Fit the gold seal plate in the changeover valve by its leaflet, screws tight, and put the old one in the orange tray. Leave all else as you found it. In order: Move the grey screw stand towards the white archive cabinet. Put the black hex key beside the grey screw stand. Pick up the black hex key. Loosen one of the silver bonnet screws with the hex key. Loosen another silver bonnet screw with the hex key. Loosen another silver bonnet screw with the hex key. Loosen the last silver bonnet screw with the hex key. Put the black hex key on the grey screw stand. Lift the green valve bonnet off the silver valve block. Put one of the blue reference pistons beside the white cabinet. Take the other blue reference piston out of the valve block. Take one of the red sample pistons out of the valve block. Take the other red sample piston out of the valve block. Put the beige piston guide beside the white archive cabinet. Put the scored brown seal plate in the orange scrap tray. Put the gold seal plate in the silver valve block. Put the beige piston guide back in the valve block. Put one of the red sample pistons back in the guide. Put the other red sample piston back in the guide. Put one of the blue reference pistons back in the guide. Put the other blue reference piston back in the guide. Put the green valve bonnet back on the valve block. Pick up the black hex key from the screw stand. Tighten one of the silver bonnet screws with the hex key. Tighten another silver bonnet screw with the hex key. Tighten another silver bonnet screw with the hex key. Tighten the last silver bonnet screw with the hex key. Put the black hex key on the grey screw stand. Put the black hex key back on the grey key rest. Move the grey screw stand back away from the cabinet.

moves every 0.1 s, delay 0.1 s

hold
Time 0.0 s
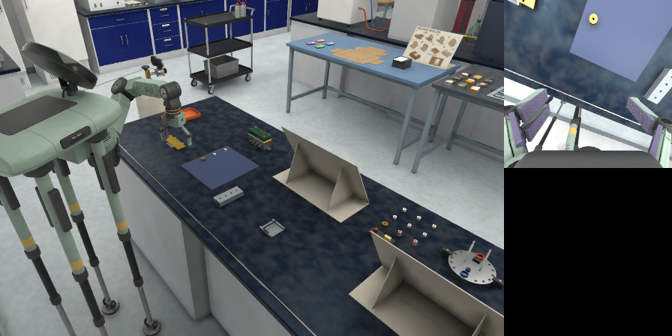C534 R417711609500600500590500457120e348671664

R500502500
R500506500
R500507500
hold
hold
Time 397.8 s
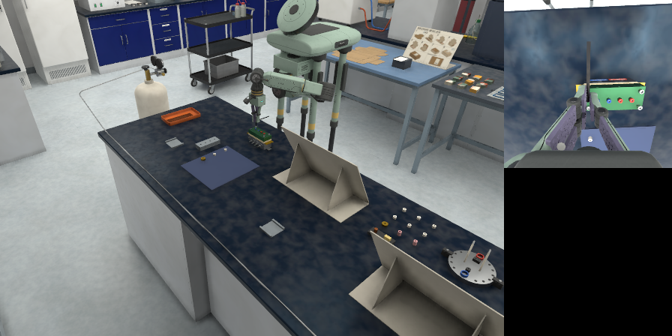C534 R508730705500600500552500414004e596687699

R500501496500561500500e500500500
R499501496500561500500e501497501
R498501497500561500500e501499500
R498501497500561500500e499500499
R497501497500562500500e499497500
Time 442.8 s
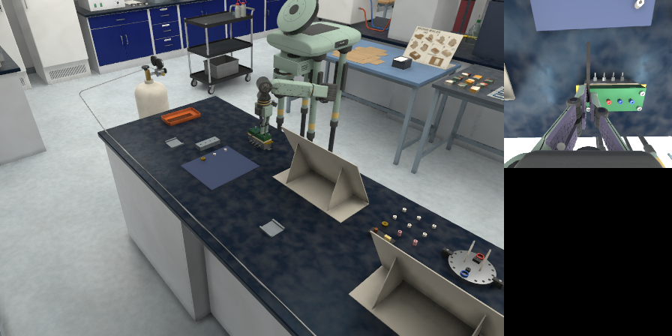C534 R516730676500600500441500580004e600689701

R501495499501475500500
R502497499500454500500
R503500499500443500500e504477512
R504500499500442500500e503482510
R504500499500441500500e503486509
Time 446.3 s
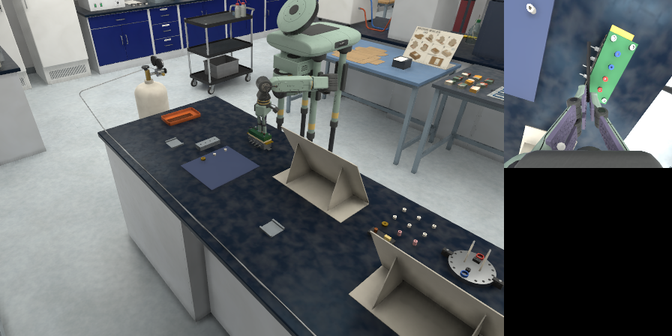C534 R515730678500600500553500585004e601679706

R504501502500560500500
R504501501500561500500e501511497
R504501501500560500500e502505500
R504500500500561499500e502498502
R504500499500561499500e501497502
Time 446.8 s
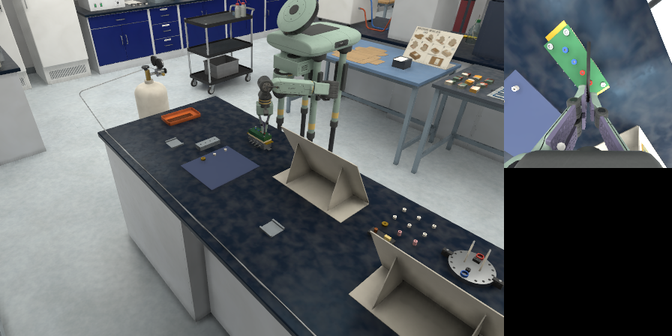C534 R517731679499600500600501495004e603687704

R504500498500562499500e502498502
R503501497500561500500e501500501
R503501497500561500500e500501500
R502501497500560500500e499502499
R501501496500562499500e499500499
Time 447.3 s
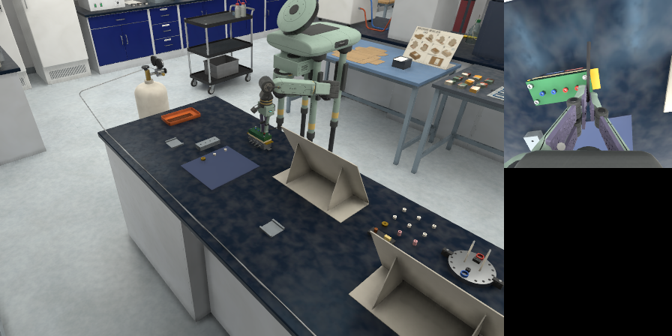C534 R519731677499600500540500408004e603687705

R500501496500562499500e497499498
R499501496500562500500e498498499
R498501497500561500500e498500498
R498501498499560500500e497500498
R497501498499561500500e497500498
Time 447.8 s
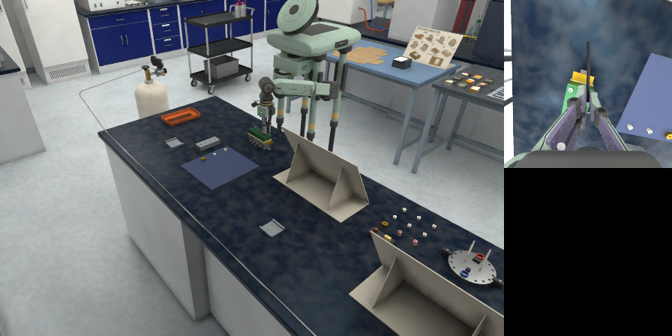C534 R518731676500600501434500425004e603687704

R497501499500562500500e497499498
R497501499500562500500e497499498
R497501500500560500500e497499498
R497501501500561500500
R497501502500558500500e497506496
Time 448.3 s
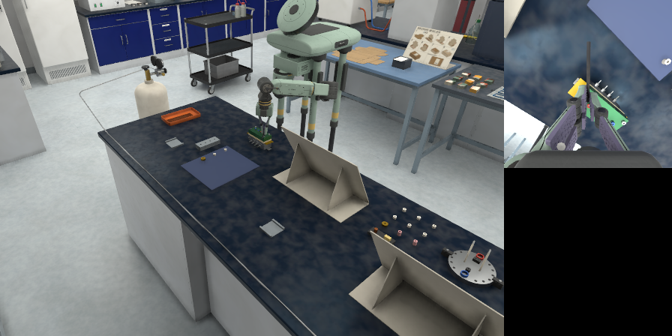C534 R517731675500600500404500526004e601687703

R498501502500547500500e499496501
R499500502500530500500
R500498501
R500495500500498500500
R501495499500474500500
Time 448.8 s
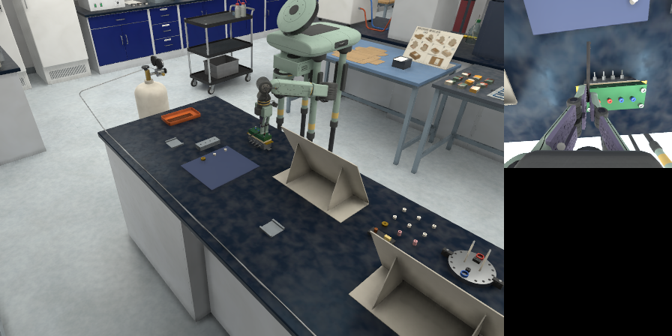C534 R516731676500600500443500582004e600688702

R502497499500454500500
R503500499500444500500
R504500499500441500500e503483509
R503500499500442500500
R503500500500442500500e502493505
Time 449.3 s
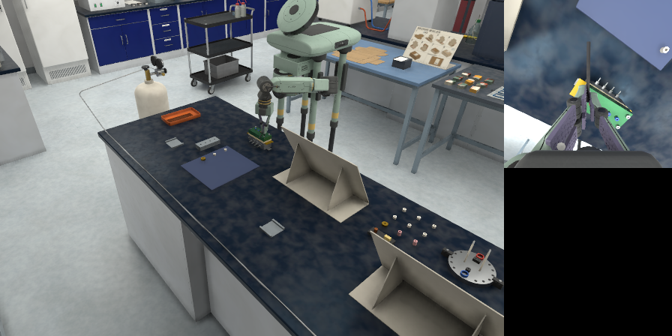C534 R517729675500600500402500519004e601680705

R503500501500442500500e503495505
R503500502500442500500e504501503
R503499502500443500500e503499503
R502500503500442500500e503503501
R501500503500441500500e501496503
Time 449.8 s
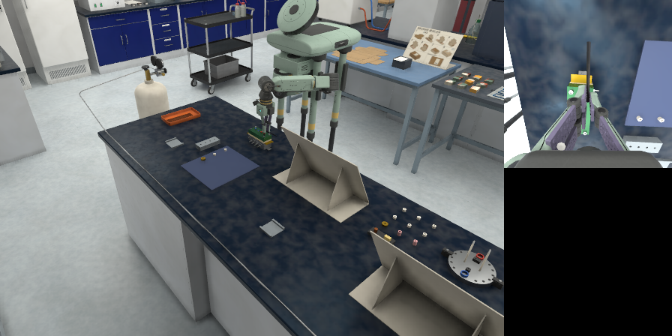C534 R518729676500600500435500424004e603678708

R501500503500441500500e501500501
R500500503500441500500e501501500
R499500504500441500500e500500500
R499500503500443499500e499501499
R498500503500441500500e499499500
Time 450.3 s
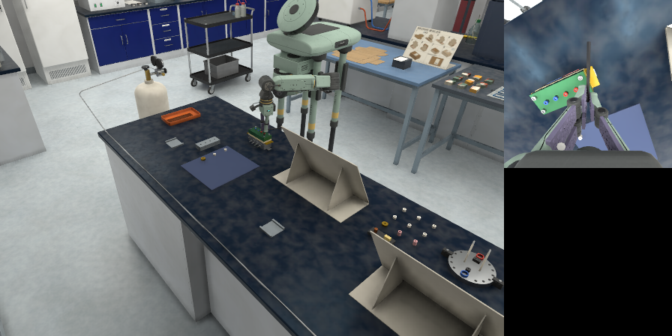C534 R519729677500600500536500407004e603677708

R497500502500441500500e499502498
R497500502500441500500e498499499
R497500501500441500500e497500498
R497500500500441500500e497501497
R497500499500441500500e497499498
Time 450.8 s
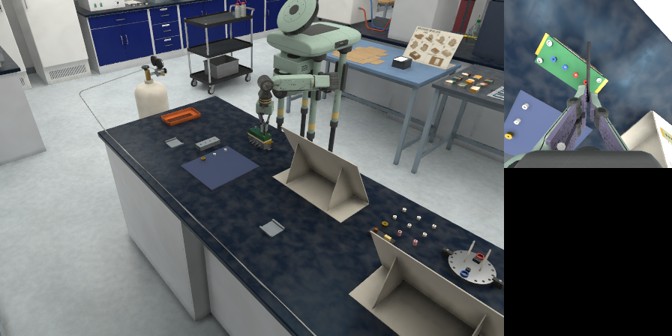C534 R517729679500600500599500487004e602677708

R497500499500442500500e497497499
R497500498500442500500e497503496
R497500498500445500500e497498499
R498500498500456500500
R499500499500470500500e499497501
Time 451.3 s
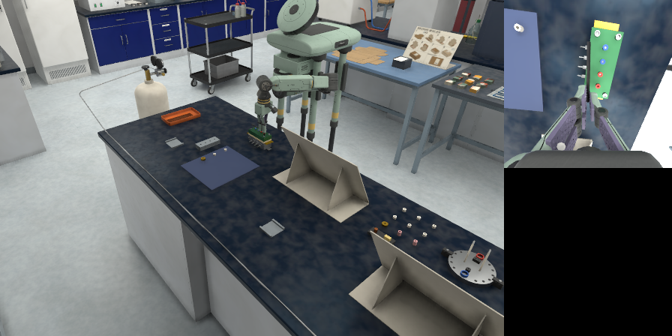C534 R516730678500600500560500580004e601677707

R500503499500485501500e500510495
R500506499e501515493
R500505500500499500500e501509496
hold
hold
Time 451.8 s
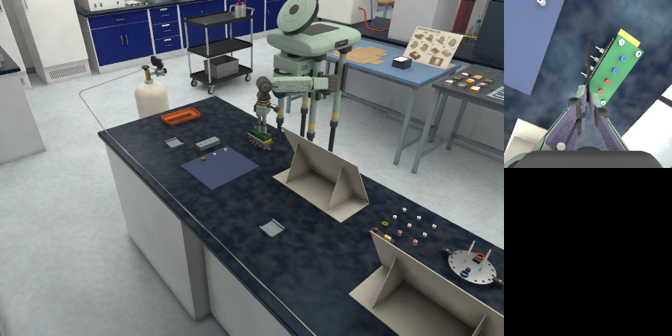C534 R515731677500600500535500594004e601679706

R501501501501514500500
R501500502501529500500
R502500502500543500500
R503500503500552500500
R503500502500556500500e501513496
